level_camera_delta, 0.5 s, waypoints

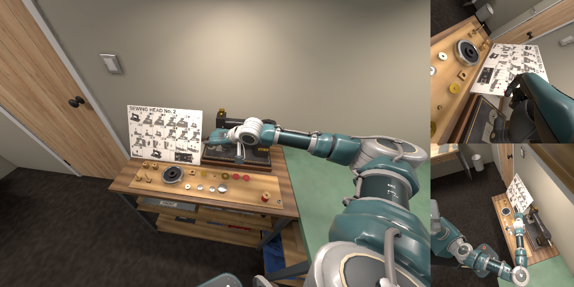R 6 475 462, -5 92 40, -97 -14 20, 27, tips 16 18 106, 16 75 107, 7 44 74, -10 40 66, -21 39 59. Base. Head -21 44. Camera 654, 0 69 72, 100 0 0

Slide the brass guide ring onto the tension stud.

R442602477460558507501t500500500i500500500m500500500r500500500l501500499 B500500500
